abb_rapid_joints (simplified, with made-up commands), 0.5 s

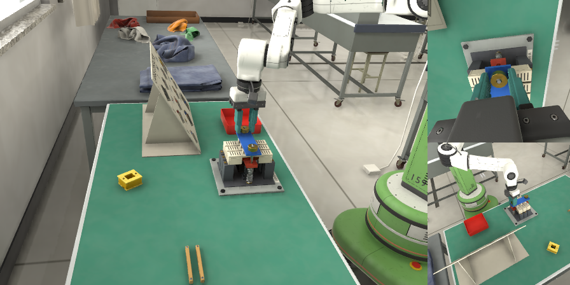R joints 64 84 -109 107 78 -74 154, 815 -158 138, 0 -1 -100, -95 30 0, 32. Torso joints 514. Base. Camera 1409 638 639, -46 -74 -49, -86 50 4
MoveAbsJ [63.6,83.8,-109.2,107.1,77.8,-73.9,153.8], v10, fine, tool0;
g_MoveTo 31.9;
Set_torso [513.5];
Set_base [0.0,0.0,0.0];

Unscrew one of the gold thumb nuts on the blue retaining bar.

MoveAbsJ [63.2,85.0,-110.3,107.2,78.6,-72.5,136.8], v10, fine, tool0;
g_MoveTo 0.4;
